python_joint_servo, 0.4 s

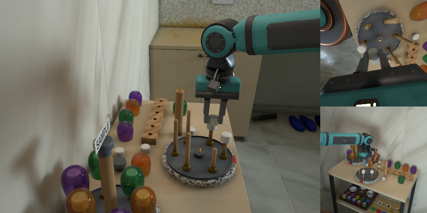R joints 32 -7 110 0 77 62, 500 -273 934, 0 -1 -100, 100 -6 0, 29. Camera 620 372 1316, 4 -88 -47, -100 -4 0
arm.servo_j([0.555, -0.129, 1.921, -0.003, 1.341, 1.078])
arm.gripper.move(0.029)

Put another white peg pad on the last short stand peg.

arm.servo_j([0.445, -0.177, 2.005, 0.003, 1.308, 1.185])
arm.gripper.move(0.023)
